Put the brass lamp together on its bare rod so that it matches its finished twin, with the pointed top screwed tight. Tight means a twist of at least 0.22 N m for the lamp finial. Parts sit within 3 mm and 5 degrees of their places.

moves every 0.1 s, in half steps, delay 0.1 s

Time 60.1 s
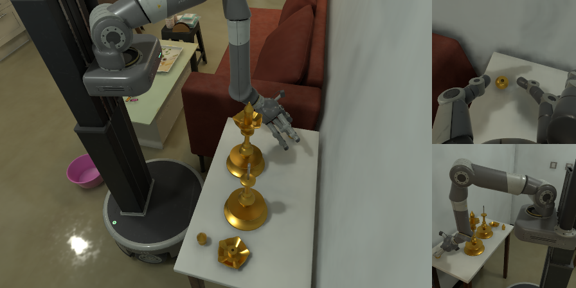C548 R572721471577563492495493400055t500459676i530625657m500538678r470623659e505581494

R502504500
hold
hold
R504512499
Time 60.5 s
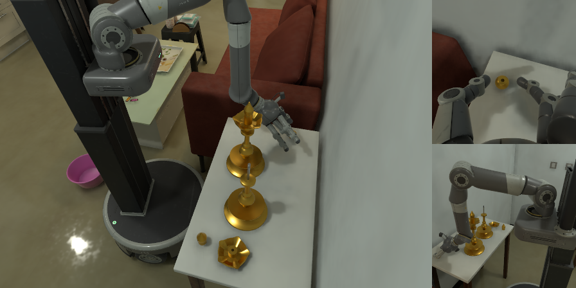C548 R572723471577563491495493400055t500459676i530625657m500538678r470623659e505583494

R510524498
R514532499
R512534499
R508530500
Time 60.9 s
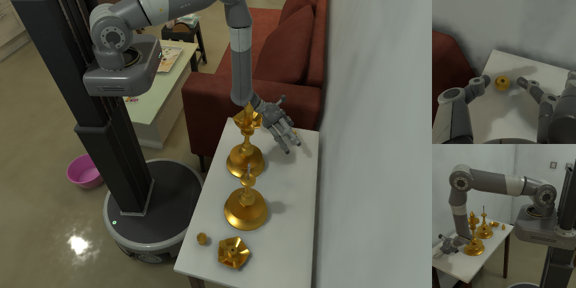C548 R574727470577563491495493400055t500459676i530625657m500538678r470623659e506588493

R504522501
R502516500
R500512500t500504500m500496500r500502498
R500506500t500512500m500488500
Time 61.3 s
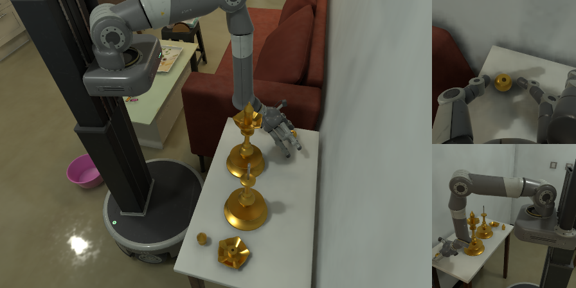C548 R575733470577563491495493400055t500459676i530625657m500538678r470623659e507593493

R500502500
Rt500512500m500490500
Rt500504499i500499501m500494498r500502498
Rt500509497i500494505m500485495r500499501
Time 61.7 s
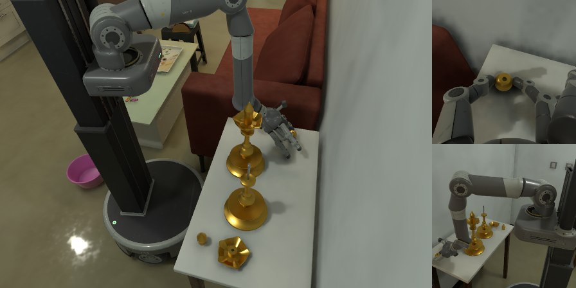C548 R575734470577563491495493400036t500469676i530625657m500528678r470622659e508594492

Rt500516494i500493506m500474490r500495504
Rt500517494i500492506m500473490r500492506
Rt500519493i500492506m500472489r500491507
R500498500t500519494i500492506r500492506
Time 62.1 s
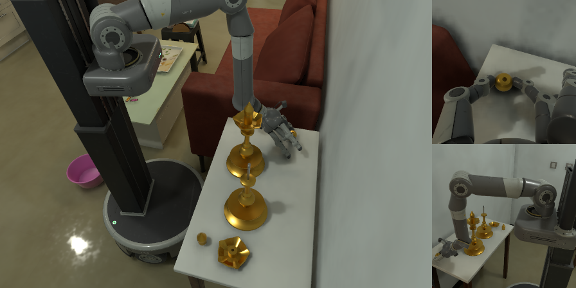C548 R575734470577563491495493400032t500470675i530617663m500526677r470615665e508594492

R500484500i500492505r500492505e495484507
R500464498i500492505r500495504e493466506
R501440494500502500500i500492505r500496503e490444500
R499422486500506500500i500492505r500495503e485426497
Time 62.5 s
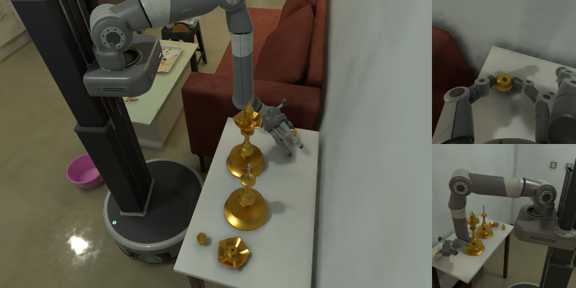C548 R575729470577563491495492400032t500471675i530607670m500526677r470608670e506587493

R499408478500508500500i500492505r500498501e479416497
R499404469500510500500e473412498
R498404466500514500500r500499501e469414497
R497404460500516500500
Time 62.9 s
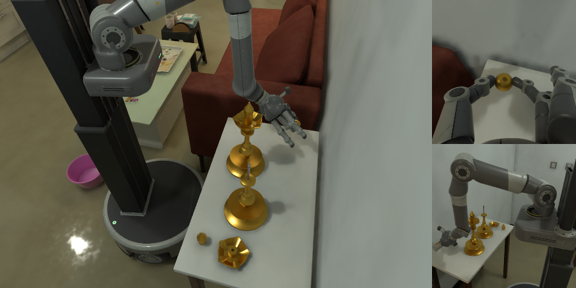C548 R575711465576563487489493401032t500471675i530599675m500526677r470605672e502572493

R495406458500516500500
R494406454498518500500r500503498
R489408451498518500500
R485412450500518502500e451432499
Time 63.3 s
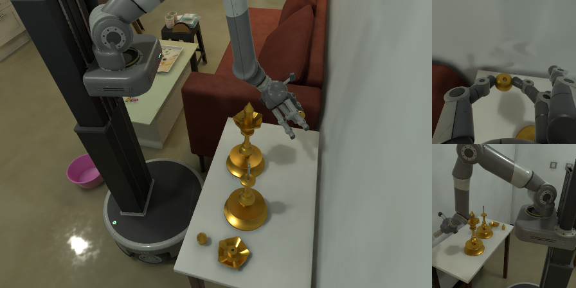C548 R574690456574563477477492403032t500471675i530598675m500526677r470604673e494554490

R481414445500520502500e449438499
R477418444500520500500e448442497
R470424441500520500500
R465428436500522502500
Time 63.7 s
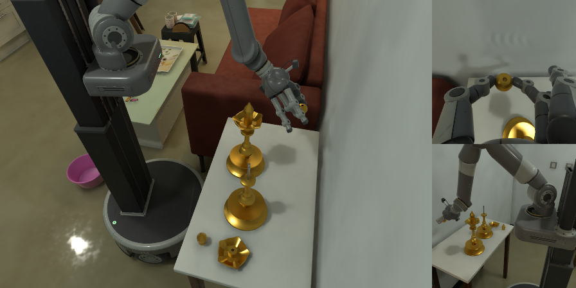C548 R569671444569564468463493407032t500471675i530598675m500526677r470606672e482539489

R460436433500524500500
R455444430500524500500
R451452427500524500500
R444462425500524500500
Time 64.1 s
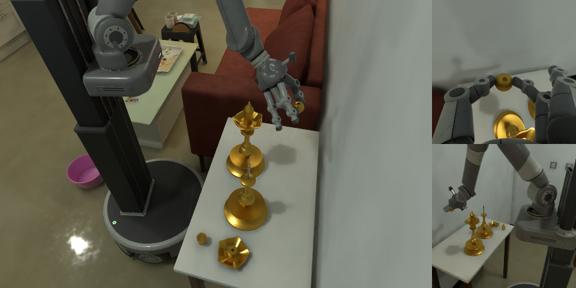C548 R560657429563565457448493415032t500471675i530598675m500526677r470606672e471529487

R439474422500524498500
R439482422498524498500
R437490422498524498500
R434498425498524498500e505502497
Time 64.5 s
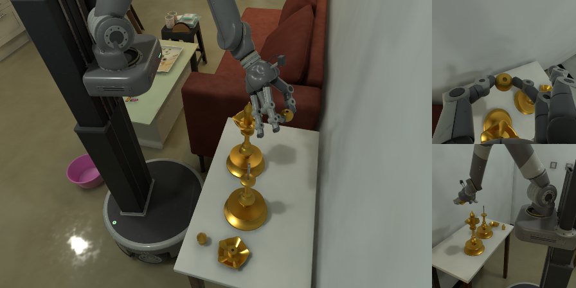C548 R547651411554565447434494425032t500471675i530598675m500526677r470606672e466524484

R432506425498526500500e514510499
R432514427498526500500e521514493
R435520429498526500500e528518489
R436524435498524500500e534520486
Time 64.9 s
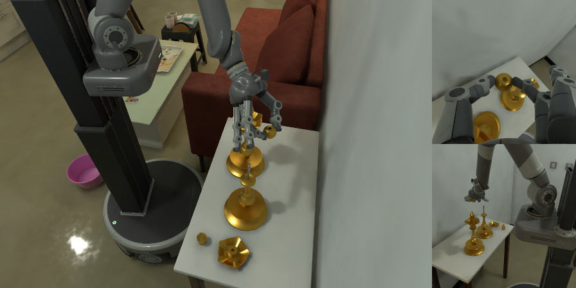C548 R530652392542564435419494441032t500471675i530598675m500526677r470606672e470526481

R450526450498520502500e534522488
R466526467498514502500
R479524480498510500500
R487520489
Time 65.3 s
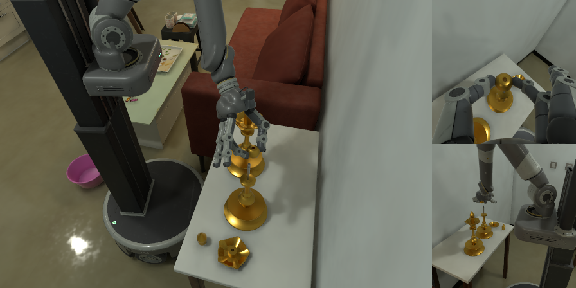C548 R520658382533563430412493453032t500471675i530598675m500526677r470606672e477531477

R495516497
R498510498
R500504500
hold
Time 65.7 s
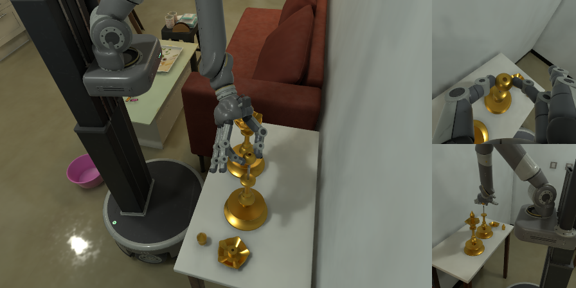C548 R518662381532563429412493454032t500471675i530598675m500526677r470606672e479532476

R498498500500502500500
hold
R500500502
hold
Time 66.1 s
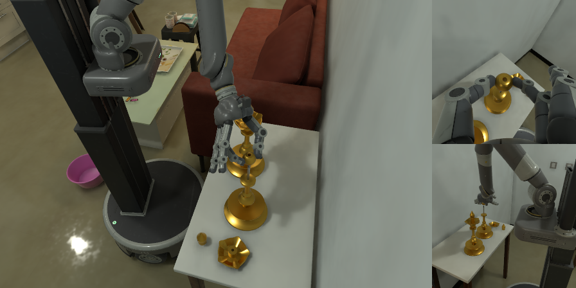C548 R518662381531563429411493455032t500471675i530598675m500526677r470606672e479533477

R502504500501500504500
R502510500
R500512500500500502500
R498510500
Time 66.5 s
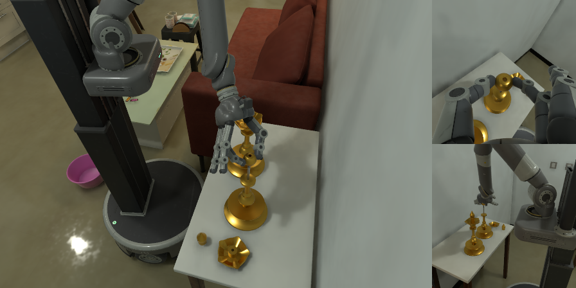C548 R519663381530564429411491455032t500471675i530598675m500526677r470606672e480534477

R500508500
R500508500
hold
hold
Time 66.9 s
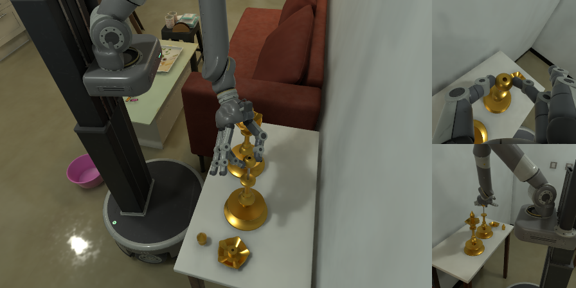C548 R519665381530564429411491455032t500471675i530598675m500526677r470606672e482535477

hold
R500518502
R500536500
R500550500
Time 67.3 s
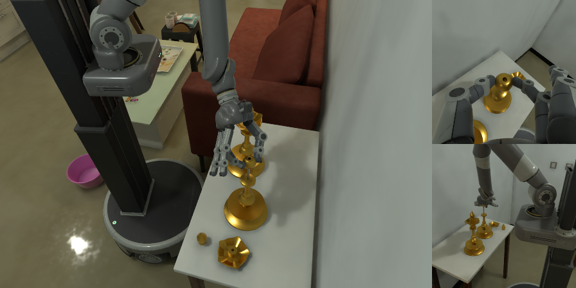C548 R519669381530564429411491455032t500471675i530598675m500526677r470606672e486539475

R500556500
R498550500
R498538500
R500526500
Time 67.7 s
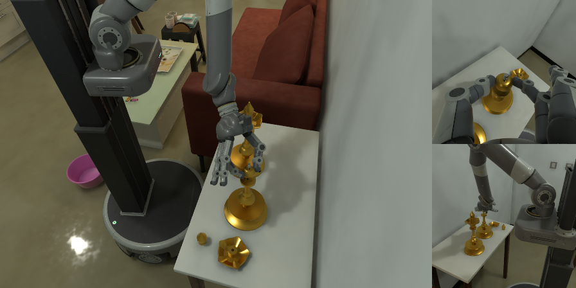C548 R519679381530564429411491455032t500471675i530598675m500526677r470606672e492546473

R500518500t500514496m500479493r500502499
R498510500t500505499m500493498r500501500
Rt500499500m500501500
R500502500t500498500m500502500r500499501
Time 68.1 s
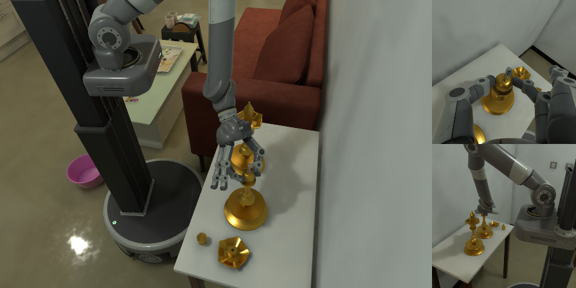C548 R519683381530564429411491455033t500470675i530598675m500526677r470607671e495550472

Rt500497500m500503500
Rt500496500m500503500
Rt500490500i500513492m500510500r500510493
Rt500492500i500519487m500509500
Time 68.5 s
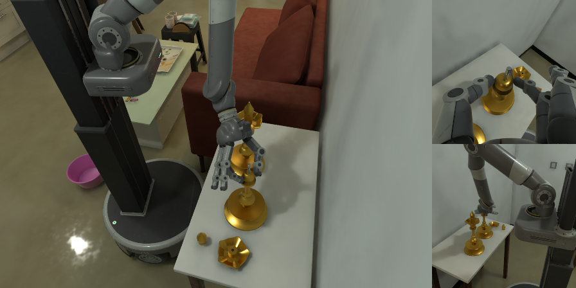C548 R519684381530564429411491455041t500466676i530598675m500531678r470605672e495550471

Ri500519487r500509493
Ri500515489m500502500r500508493
R497492505t500505500i500511492m500496500r500511491
R492474518t500505500
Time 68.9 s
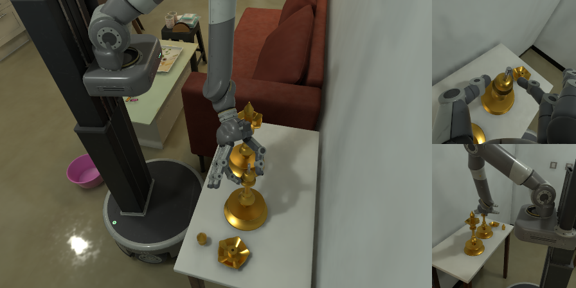C548 R519683381530564429411491455055t500460676i530620661m500538678r470617663e495550471

R494454518502498498500m500496500
R506436492503498493500t500505500m500496500
R517436457503496493500t500501500m500498500
R525454422504494491500t500507499i500499500m500490498r500498502e470464429
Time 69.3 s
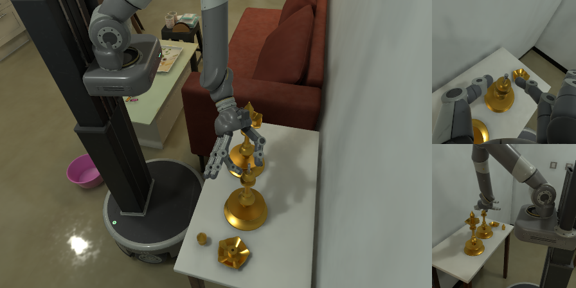C548 R519672381533564431412495453044t500465676i530623658m500533678r470625657e488540472

R525476404504492491500t500501500i500502498m500499500r500499500e486486411
R513496405505490493500t500507499i500500499m500490498r500498502e492500401
R500510410503490495500t500499500i500505496m500502501r500502498e488506394
R486526419503486497500e487514388
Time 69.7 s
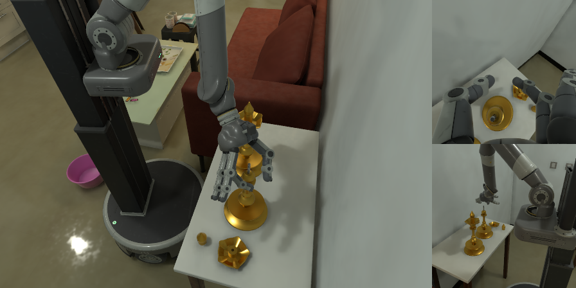C548 R523668361540564434415500448034t500469675i530620661m500526677r470621660e484536454

R475542428506482499500i500503497
R466556440506480501500i500504496
R454572451507478505500
R447586465508474506500e484556393
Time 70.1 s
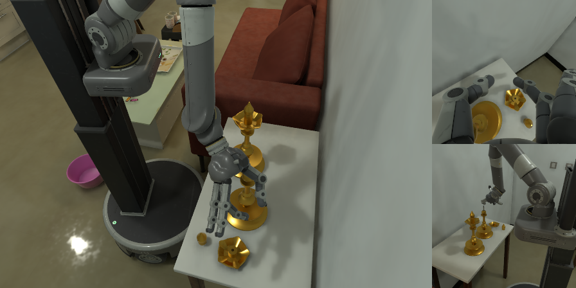C548 R516680345548567444423501436039t500467675i530621661m500530678r470623659e480544424

R446594479508474506500e488564402
R449598493508474508500e491570416
R453600500509474510500e494574428
R462598505506478509500e498576439
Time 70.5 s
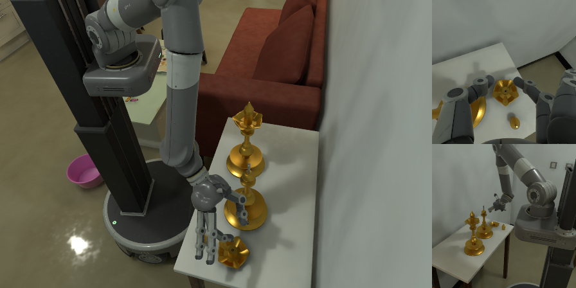C548 R506699342553572456436500423039t500467675i530621660m500530678r470623659e479555409

R474590502506482507500e503574452
R486576501503488505500
R496556499501494504500
R502536498500498502500
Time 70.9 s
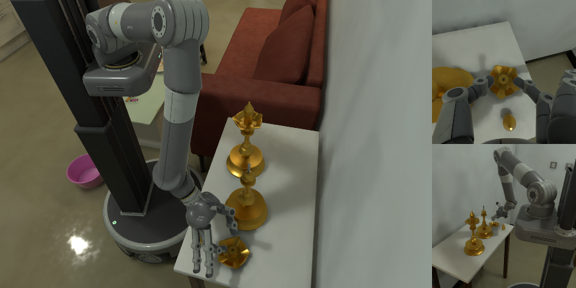C548 R502718343554576465445500416039t500467675i530621660m500530678r470623659e479571398

R503524497
R503514497
hold
hold
